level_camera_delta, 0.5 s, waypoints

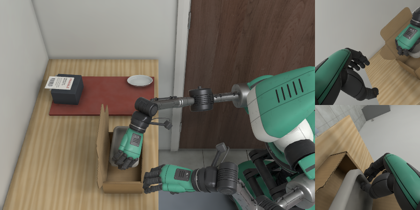R -116 1081 687, -48 87 -7, 0 -8 -100, 7, tips 15 34 124, 21 56 126, 4 57 125, -12 48 121, -27 51 110. L 14 921 510, -37 92 9, 89 38 -24, 60, tips 15 -9 124, 21 -84 126, 4 -85 125, -12 -85 122, -28 -86 109. Base. Camera 2024, 0 75 67, 100 0 0

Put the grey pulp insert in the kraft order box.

R499559494489500499493t502520493i499485494m500494497r500500499 L499500500500500499501t500500500i500500500m500500500r500500500 B499500500
